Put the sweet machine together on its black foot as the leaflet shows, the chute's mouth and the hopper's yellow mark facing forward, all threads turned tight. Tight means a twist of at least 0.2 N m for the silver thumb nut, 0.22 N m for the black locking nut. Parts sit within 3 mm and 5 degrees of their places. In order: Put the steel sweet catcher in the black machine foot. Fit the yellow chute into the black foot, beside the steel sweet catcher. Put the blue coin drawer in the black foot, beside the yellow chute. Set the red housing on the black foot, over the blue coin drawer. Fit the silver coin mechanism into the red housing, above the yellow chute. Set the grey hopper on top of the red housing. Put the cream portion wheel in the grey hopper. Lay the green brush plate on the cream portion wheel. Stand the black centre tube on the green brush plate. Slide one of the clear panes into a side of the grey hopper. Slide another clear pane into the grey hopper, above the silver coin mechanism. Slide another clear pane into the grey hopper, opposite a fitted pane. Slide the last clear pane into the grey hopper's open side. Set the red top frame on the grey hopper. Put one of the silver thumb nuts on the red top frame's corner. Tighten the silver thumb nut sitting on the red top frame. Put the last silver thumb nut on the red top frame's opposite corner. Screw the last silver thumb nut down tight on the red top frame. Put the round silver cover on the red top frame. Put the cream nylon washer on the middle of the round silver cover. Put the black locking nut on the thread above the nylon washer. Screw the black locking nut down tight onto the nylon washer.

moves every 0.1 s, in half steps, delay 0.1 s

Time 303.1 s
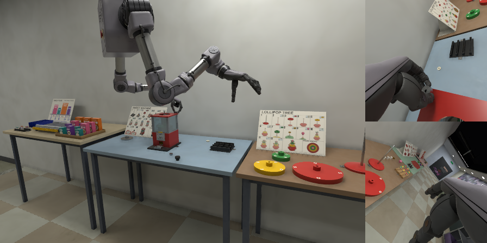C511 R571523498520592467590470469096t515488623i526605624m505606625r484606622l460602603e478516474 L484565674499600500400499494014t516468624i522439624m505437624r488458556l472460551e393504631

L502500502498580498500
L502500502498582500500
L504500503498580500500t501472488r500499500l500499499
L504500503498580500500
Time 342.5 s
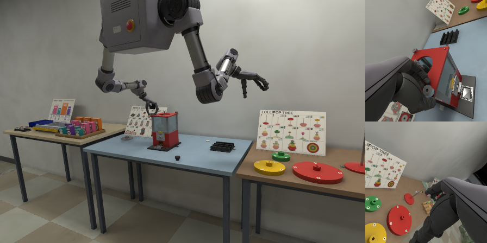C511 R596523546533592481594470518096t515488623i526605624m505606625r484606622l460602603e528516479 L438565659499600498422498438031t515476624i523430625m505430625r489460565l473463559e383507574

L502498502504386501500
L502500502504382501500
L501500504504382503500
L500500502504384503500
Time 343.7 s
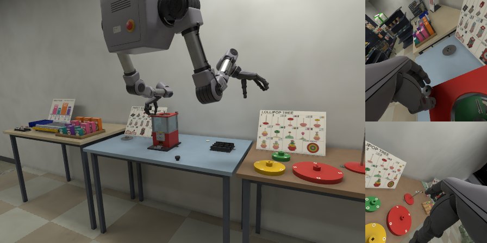C511 R597523546534592481594469518096t515488623i526605624m505606625r484606622l460602603e528516479 L438565660501600501600499506031t515476624i523430625m505430625r489460566l473463559e433506585

L498496500498386502500
L498496500498388502500
L498496498498420502500
hold
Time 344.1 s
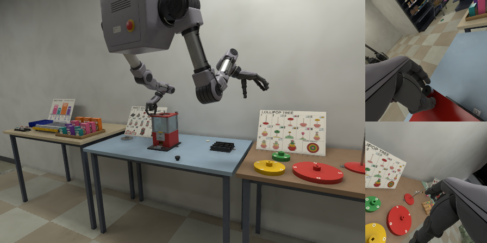C511 R596523546534592481594469518096t515488623i526605624m505606625r484606622l460602603e528516478 L437564660499600501569500572031t515476624i523430625m505430625r489460566l473463559e439491603

L501500496498494500500
hold
Lt500499500i500501500
L500500500500502500500t500495500i500504500m500504500
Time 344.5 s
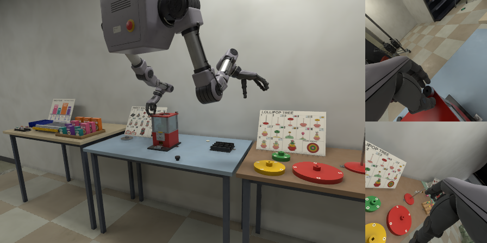C511 R596523546534592481594470518096t515488623i526605624m505606625r484606622l460602603e528516479 L437564659499600500567500574031t515476624i523430625m505430625r489460566l473463559e439491604

L500500500500506500500i500505500
L500500500500516500500t500495500i500505500m500504500
L500500500500528500500t500500499i500505500m500504500
L500502500498558500500t500501500i500505500m500504500
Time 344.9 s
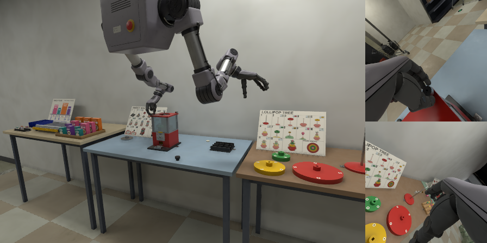C511 R597523546534592481594470518096t515488623i526605624m505606625r484606622l460602603e528516479 L437564660500600500573500568022t515472625i522435625m505434625r489460566l473463559e439493601

L500502500498590500500t500501500m500504500
L502502500500610500500t501490498i500504499m500503499
L502500500502614500500t502478493i499508496m500508496r500500497l500500498
L502500500502616500500t503468487i499514494m500512493
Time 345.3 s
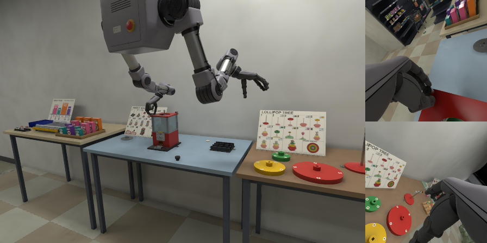C511 R597523546534592481594470518096t515488623i526605624m505606625r484606622l460602603e528516479 L438565660500600499600500498017t516470624i522439625m505438625r489460565l473463559e433507584

L500500500500616500500t502472489m500512494r500500497l500500497
L500498500500616500500t502471489i499515495m500513494r500500497
L500498500502618500500l500500498
L498498500502616500500t502472489i499514495r500500497l500500498
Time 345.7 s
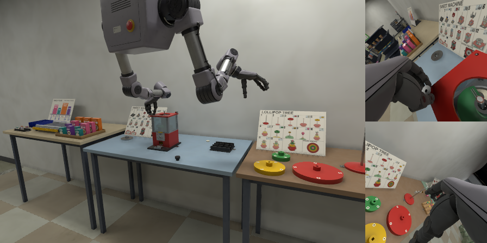C511 R597523546534592481594470518096t515488623i526605624m505606625r484606622l460602603e528516479 L438565660500600498572499431015t516469624i522439625m505438624r489460561l473463556e418516567

L498498500500616500500t502475490i499512495m500511495r500499497l500500498
L498498500500614498500t501478492i499512496m500510496l500500498
L500498500500618498500t501479493i499511496r500499498l500499498
L500498502500618498500t501480493i499510496m500509496r500499498l500499498
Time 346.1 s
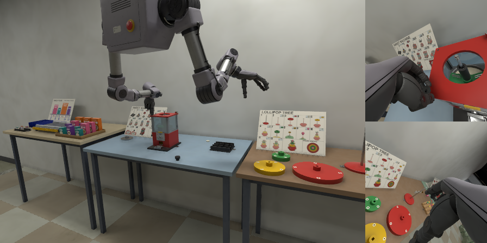C511 R597523546533592481594470518096t515488623i526605624m505606625r484606622l460602603e528516478 L438565659499600499497499400015t516469624i522439625m505438624r488459558l473463554e397515563

L500500502498618498500t501481494i499510497
L498500502499616496500t501481494i499509498m500508497r500499499l500499499
L498498502499614496500i499508497r500499499l500499499
L498500502498616498500r500499499
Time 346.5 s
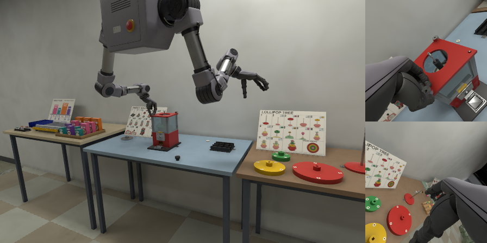C511 R596523546534592481594470518096t515488623i526605624m505606625r484606622l460602603e528516478 L438565659498600500422498437015t515470624i522440625m505438624r488458556l473461552e382506575

L500500502498616498500
L499498504496618497500l500499499
L499498504496616497500t501479492i499509497
L499500504496616497500t501479492i499510497m500509496
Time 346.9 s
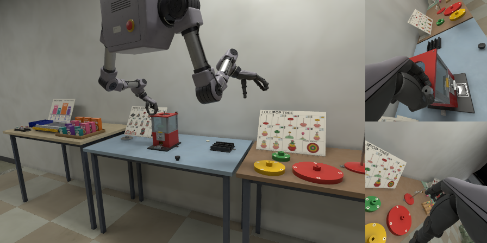C511 R596523546534592481594469518096t515488623i526605624m505606625r484606622l460602603e528516479 L437565659499600500404499527015t516469624i522439624m505438624r488457556l472460551e393500593

L499500504498616500500t501478492i499511497
L502498502498612502500t501478492i499512496m500511495
L504500503498604502500t500478492i499514495m500512495
L504498501498580502500i499513495
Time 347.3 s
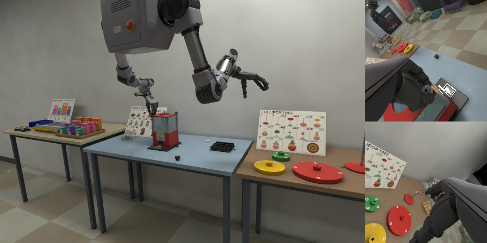C511 R596523546534592481594469518096t515488623i526605624m505606625r484606622l460602603e528516479 L437565659500600500452500588015t516468624i522439625m505438624r488457556l472460551e420490608

L504496499498542502500
Lt501478492i499512496m500511496
hold
Lt502479493i499511497
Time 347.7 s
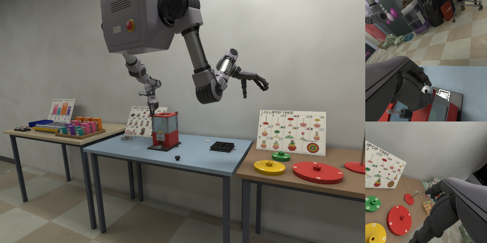C511 R596523546534592481594470518096t515488623i526605624m505606625r484606622l460602603e528516479 L437565659499600500469500595015t515469624i522439625m505438625r488457556l472460551e426485612

Lt501480493m500510496
Lt501489497i500505498m500505498
L502500500500498500500t500499500i500500499m500499500
L502500500500488500500t500500499i500499500
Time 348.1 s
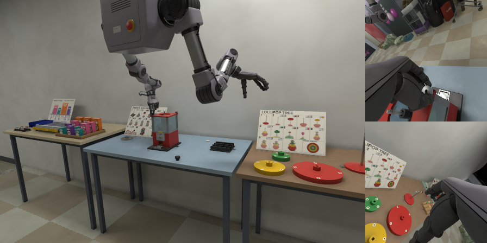C511 R596523546534592481594470518096t515488623i526605624m505606625r484606622l460602603e528516479 L437565659499600500469500595017t515470624i522439625m505437625r488457556l472460551e426485612

L502500500500472500500t500500499i500499500m500499500
L502500502502446500500t500500499i500499500m500499500
L500500502502414500500t499500500
L498500500502392498500t500504500i500496500m500495500r500500501
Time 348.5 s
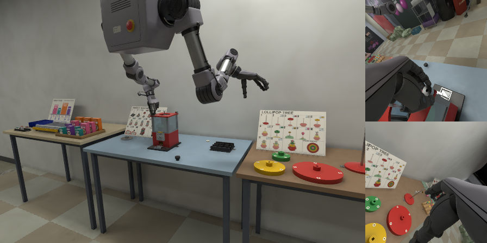C511 R597523546534592481594470518096t515488623i526605624m505606625r484606622l460602603e528516478 L437565659498600500435499576021t515471623i522435625m505435625r488457556l472460551e413494605

L500500500503386496500t500505501i501494500m500494500r500502505l500501504
L500500500503384496500i501493500m500496500r500503506l501503505
L500500498501384496500i500497500m500498500r500502507l501502506
L502500498503384496500r500501505l500501505
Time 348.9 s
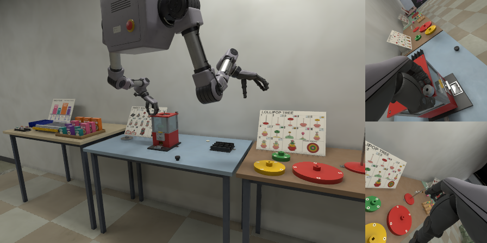C511 R596523546533592481594470518096t515488623i526605624m505606625r484606622l460602603e528516478 L437565659498600500401498513031t515476624i523429625m505430625r489460561l473462555e388501589

L502500500502384498500r500500504
L502500500502382498500l500500502
L502500502504386499500l500500501
L502500502506386501500r500500501
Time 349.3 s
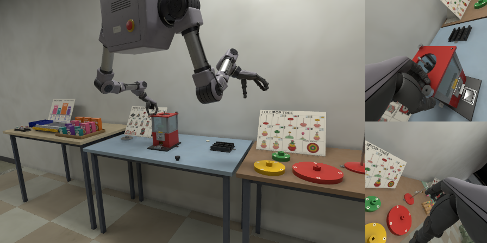C511 R596523546534592481594470518096t515488623i526605624m505606625r484606622l460602603e528516479 L438565659499600498424498435031t515476624i523430625m505430625r489460565l473462559e384508572

L502500502504384501500
L500500502504384503500
L499500504504384503500
L500500502503384504500
